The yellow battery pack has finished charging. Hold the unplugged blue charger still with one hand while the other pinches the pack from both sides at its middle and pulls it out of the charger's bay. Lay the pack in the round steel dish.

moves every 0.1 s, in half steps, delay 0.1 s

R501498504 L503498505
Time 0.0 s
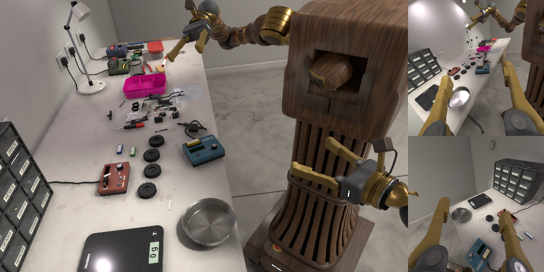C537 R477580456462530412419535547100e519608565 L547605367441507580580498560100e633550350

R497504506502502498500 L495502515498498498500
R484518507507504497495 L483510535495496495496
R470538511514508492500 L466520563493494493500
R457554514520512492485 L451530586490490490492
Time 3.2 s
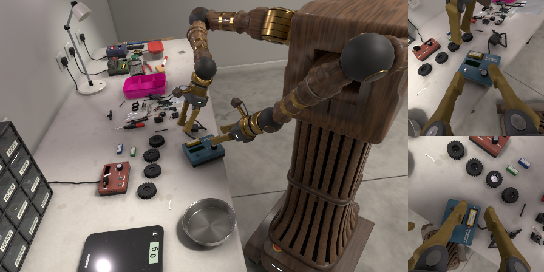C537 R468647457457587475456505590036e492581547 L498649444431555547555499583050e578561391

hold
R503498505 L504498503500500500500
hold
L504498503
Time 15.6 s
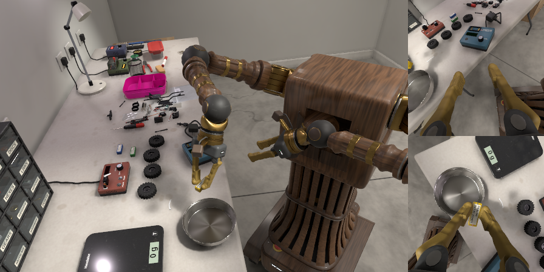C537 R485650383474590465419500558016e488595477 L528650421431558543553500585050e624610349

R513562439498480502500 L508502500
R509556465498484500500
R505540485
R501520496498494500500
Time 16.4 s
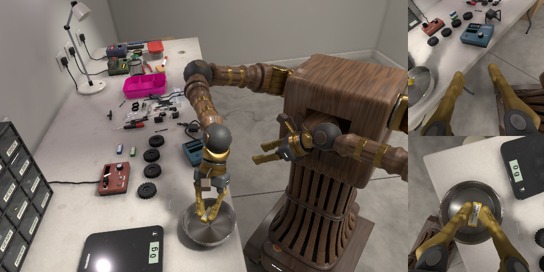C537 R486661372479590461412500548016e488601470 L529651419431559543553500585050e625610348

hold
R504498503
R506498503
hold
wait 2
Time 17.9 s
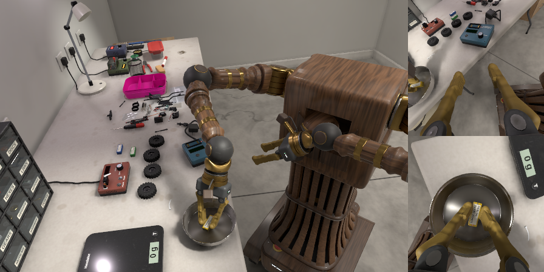C537 R487671372478590462412499547016e488605469 L529651420431559543553500585050e625610349

hold
R502500502500500500520
hold
hold
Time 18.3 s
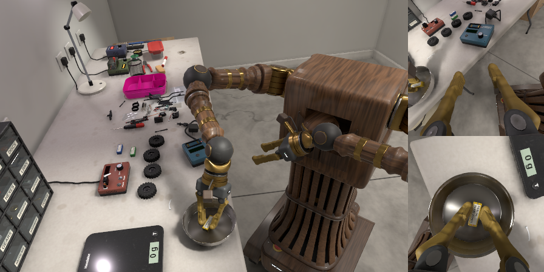C537 R487671372478590462412499548031e488605469 L529651420431559543553500585050e625610349

R504498503
R504490503
R504476503
R503456505500500500504
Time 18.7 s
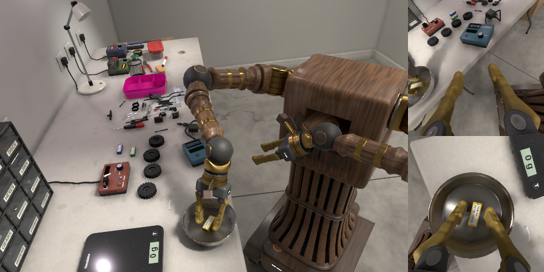C537 R487670372478590462412499547036e488604469 L529651420431559543553500585050e625610349

R505436507
R508420512500500500508
R509404516
R513396519500500500504e510474502
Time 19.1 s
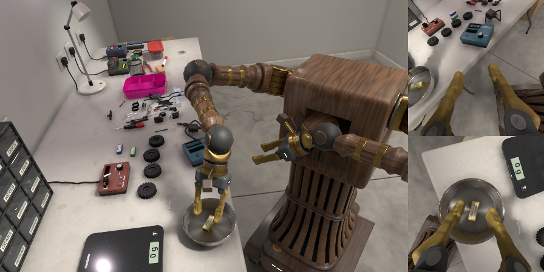C537 R487658373478590461412499548044e489599471 L529651420431559543553500585050e625610349

R512392523e510476502
R514400521
R512412521
R509436516
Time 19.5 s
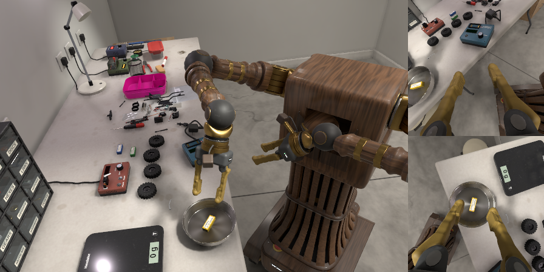C537 R489642377478590461412499547048e490593475 L529651420431559543553500585050e625610348

R506462511
R503484507500500500503
hold
hold
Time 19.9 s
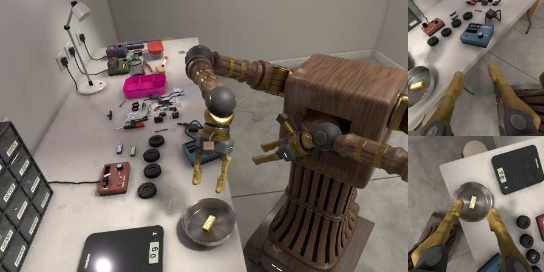C537 R490638378479590461412499547051e491591476 L529651420431559543553500585050e625610348

R504498503
hold
hold
hold
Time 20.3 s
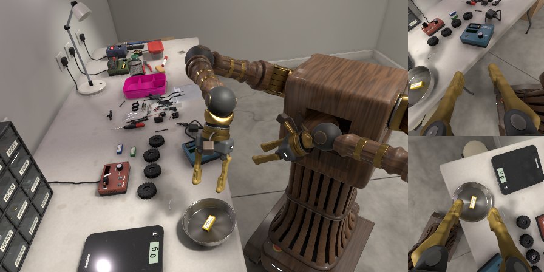C537 R490637378479590461412499547051e491591476 L529651420431559543553500585050e625610348

hold
hold
hold
hold
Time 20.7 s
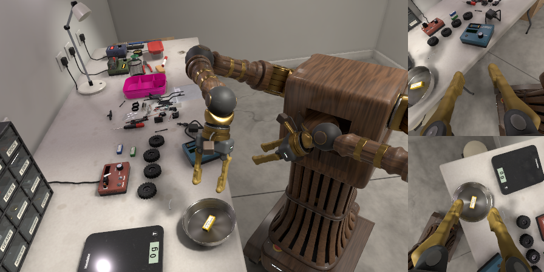C537 R490637378479590461412499547051e491591476 L529651420431559543553500585050e625610348

done
